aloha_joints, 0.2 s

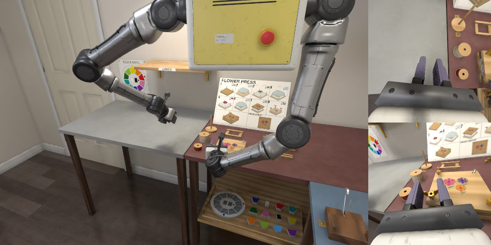R joints -12 -2 -72 58 -112 -78 -56, 185 80 74, 100 7 0, 7 -100 -2, 33. L joints -5 68 -59 116 -31 -31 -92, 297 328 141, 67 -23 -71, -33 -94 0, 20. Torso joints 663. Base. Camera -744 14 633, 88 21 -43, 21 -98 -5
[-0.083, 1.193, -1.032, 2.030, -0.540, -0.549, -1.611, 0.21, -0.206, -0.043, -1.259, 1.016, -1.958, -1.353, -0.972, 0.35, 0.663, 0.000, 0.000, 0.000]

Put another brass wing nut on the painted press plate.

[-0.084, 1.193, -1.031, 2.029, -0.543, -0.548, -1.609, 0.21, -0.205, -0.044, -1.259, 1.012, -1.957, -1.352, -0.970, 0.26, 0.663, 0.000, 0.000, 0.000]
